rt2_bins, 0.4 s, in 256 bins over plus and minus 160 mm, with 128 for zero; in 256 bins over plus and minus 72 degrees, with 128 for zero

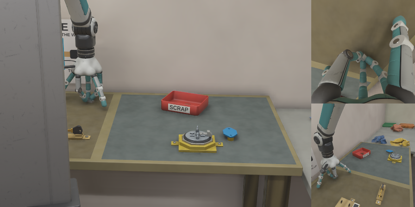R 636 -235 19, 0 0 -100, 71 -71 0, 11, tips 0 -14 147, 99 -32 140, 8 11 147, -8 11 146, -99 -32 140. Camera -1098 -96 647, 91 -20 -35, -21 -98 1

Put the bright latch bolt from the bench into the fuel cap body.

0 119 123 168 128 128 129 255 128 128 128 126 129 129 128 128 128 128 128 128 132 129 130
